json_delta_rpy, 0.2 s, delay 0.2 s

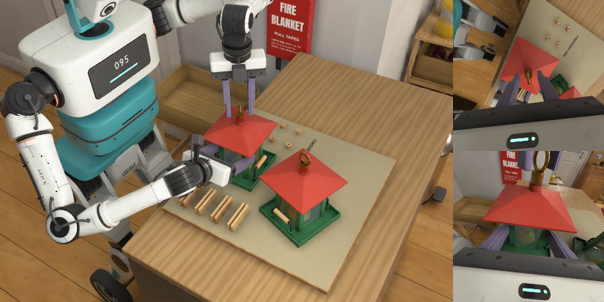R 444 78 957, -7 90 -44, 100 8 0, 89. L 442 108 1087, 0 0 -100, 76 65 0, 45. Base. Camera 1001 -635 1878, -45 54 -71, 80 60 -5

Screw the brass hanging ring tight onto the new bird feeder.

{"right": {"grip": 0.61}, "left": {"position": {"x": -0.1, "y": -0.1, "z": 0.6}, "rotation": {"roll": 0.1, "pitch": 0.0, "yaw": 18.9}}}
